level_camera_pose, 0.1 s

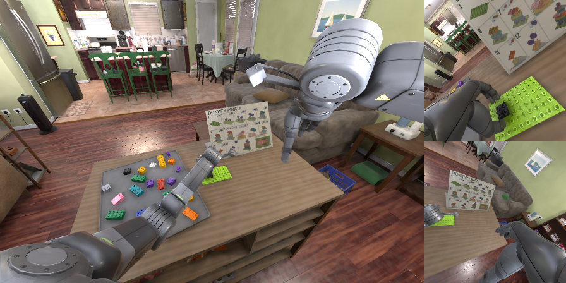R 185 235 315, 0 100 0, 43 0 90, 96, tips 15 -12 123, 21 106 124, 4 106 125, -13 107 122, -28 104 102. L -23 621 585, 0 100 1, 34 1 -94, 43, tips 15 -17 124, 25 -75 126, 7 -75 125, -10 -40 58, -22 -42 53. Base. Camera 661, 0 59 81, 100 0 0
R546559329500600500543500590096t500500500i500500500m500500500r500500500l500500500 L494655396500600501534501406043t500500500i500500500m500500500r500500500l500500500 B500500500

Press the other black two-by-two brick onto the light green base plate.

L484651397500600500533500406054t500505500i499493500m500495500r500500504l501501504
